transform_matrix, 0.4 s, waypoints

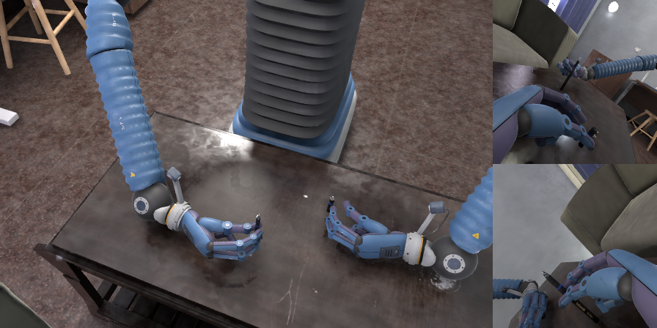R 796 122 79, -48 88 -4, 88 48 -3, 7, tips 14 31 144, 23 53 142, 6 53 142, -9 36 58. L 658 277 45, -60 -77 -22, -79 62 0, 25, tips 15 -21 144, 24 -61 142, 7 -61 142, -9 -32 71. Camera 1203 262 807, -59 -23 -77, -37 93 0
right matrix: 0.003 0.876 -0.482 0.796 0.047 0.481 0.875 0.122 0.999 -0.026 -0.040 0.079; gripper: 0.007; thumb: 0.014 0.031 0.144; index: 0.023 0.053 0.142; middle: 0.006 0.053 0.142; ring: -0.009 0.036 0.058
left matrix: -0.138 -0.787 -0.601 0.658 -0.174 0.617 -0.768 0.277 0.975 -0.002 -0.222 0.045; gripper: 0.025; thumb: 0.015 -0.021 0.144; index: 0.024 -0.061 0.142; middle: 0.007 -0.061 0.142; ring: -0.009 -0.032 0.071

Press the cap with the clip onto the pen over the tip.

right matrix: 0.003 0.877 -0.481 0.796 0.049 0.481 0.876 0.122 0.999 -0.026 -0.041 0.078; gripper: 0.000; thumb: 0.015 0.043 0.143; index: 0.022 0.046 0.140; middle: 0.005 0.047 0.139; ring: -0.009 0.035 0.058
left matrix: -0.139 -0.787 -0.602 0.658 -0.173 0.617 -0.767 0.276 0.975 -0.002 -0.222 0.045; thumb: 0.015 -0.022 0.144; index: 0.024 -0.062 0.142
